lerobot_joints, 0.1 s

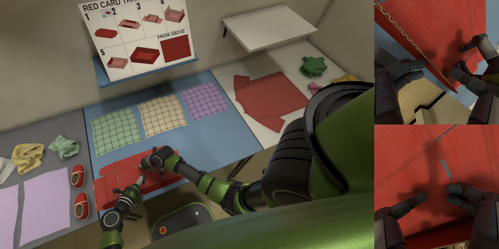R joints -31 -4 85 27 -47 137, 406 23 3, 1 2 -100, -47 -88 -3, 34, tips 0 -26 129, 12 25 130, -12 25 131. L joints -6 -34 107 73 -35 93, 329 99 51, 32 -29 -90, 66 -61 44, 43, tips 0 31 129, 12 -27 130, -12 -30 131. Torso joints 750. Base. Camera 87 -29 940, 46 -21 -86, -41 -91 0
{"right_j1.pos": -31.3, "right_j2.pos": -4.4, "right_j3.pos": 85.2, "right_j4.pos": 27.5, "right_j5.pos": -46.8, "right_j6.pos": 136.7, "right_grip.pos": 27, "right_thumb_x.pos": 0.0, "right_thumb_y.pos": -26.0, "right_thumb_z.pos": 129.5, "right_index_x.pos": 11.5, "right_index_y.pos": 25.4, "right_index_z.pos": 130.5, "right_middle_x.pos": -11.5, "right_middle_y.pos": 24.6, "right_middle_z.pos": 130.5, "left_j1.pos": -5.8, "left_j2.pos": -34.5, "left_j3.pos": 106.6, "left_j4.pos": 73.1, "left_j5.pos": -34.6, "left_j6.pos": 93.4, "left_grip.pos": 34, "left_thumb_x.pos": 0.0, "left_thumb_y.pos": 31.2, "left_thumb_z.pos": 129.3, "left_index_x.pos": 11.5, "left_index_y.pos": -27.1, "left_index_z.pos": 129.7, "left_middle_x.pos": -11.5, "left_middle_y.pos": -30.5, "left_middle_z.pos": 130.8, "t1.pos": 750.0, "forward.pos": 0.0, "left.pos": 0.0, "turn_left.pos": 0.0}

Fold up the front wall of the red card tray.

{"right_j1.pos": -31.7, "right_j2.pos": -3.5, "right_j3.pos": 82.3, "right_j4.pos": 26.9, "right_j5.pos": -46.3, "right_j6.pos": 136.6, "right_grip.pos": 41, "right_thumb_x.pos": 0.0, "right_thumb_y.pos": -40.2, "right_thumb_z.pos": 135.5, "right_index_x.pos": 11.5, "right_index_y.pos": 27.2, "right_index_z.pos": 131.5, "right_middle_x.pos": -11.5, "right_middle_y.pos": 27.6, "right_middle_z.pos": 132.6, "left_j1.pos": -7.4, "left_j2.pos": -35.6, "left_j3.pos": 108.0, "left_j4.pos": 67.5, "left_j5.pos": -31.8, "left_j6.pos": 99.9, "left_grip.pos": 34, "left_thumb_x.pos": 0.0, "left_thumb_y.pos": 31.4, "left_thumb_z.pos": 129.4, "left_index_x.pos": 11.5, "left_index_y.pos": -26.5, "left_index_z.pos": 130.8, "left_middle_x.pos": -11.5, "left_middle_y.pos": -30.9, "left_middle_z.pos": 131.3, "t1.pos": 748.8, "forward.pos": -0.1, "left.pos": 0.2, "turn_left.pos": 0.0}
